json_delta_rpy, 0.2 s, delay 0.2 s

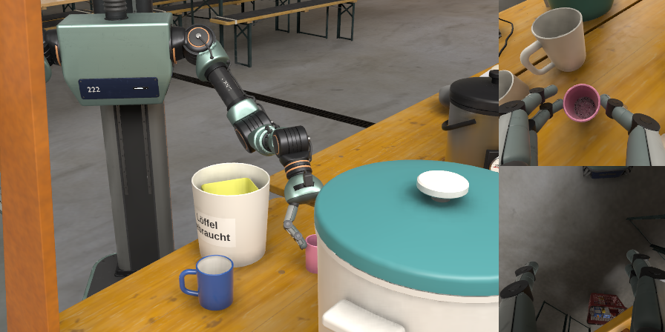R 656 -237 83, 0 0 -100, 0 100 0, 126, tips 0 -75 146, 12 74 147, -12 74 147. L 729 496 75, 68 18 -71, 10 -98 -15, 55, tips 0 34 145, 12 -43 147, -12 -33 147. Camera 1894 291 771, -91 5 -40, 6 100 -1

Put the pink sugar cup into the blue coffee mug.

{"left": {"position": {"x": 2.7, "y": -5.2, "z": 26.1}, "rotation": {"roll": -0.4, "pitch": -0.2, "yaw": 0.5}, "grip": 0.31}}
